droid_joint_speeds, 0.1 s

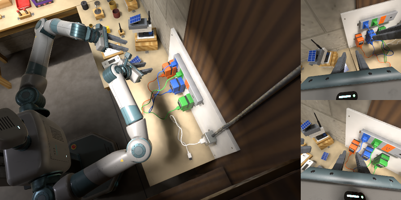R joints 98 -1 -74 91 -126 88 66, 678 203 306, 68 28 -68, 39 -92 1, 39. L joints 84 72 -53 126 -106 78 40, 614 368 317, 75 -16 -64, -21 -98 0, 39. Torso joints 691. Base. Camera 522 -335 1278, 10 34 -93, 93 -37 -3

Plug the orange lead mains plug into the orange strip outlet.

[-0.19, 0.10, -0.07, 0.41, 0.06, -0.33, -0.27, 0.70, -0.01, 0.00, 0.00, 0.00, -0.01, -0.01, 0.00, 0.70, 0.003, 0.000, 0.000, 0.00]
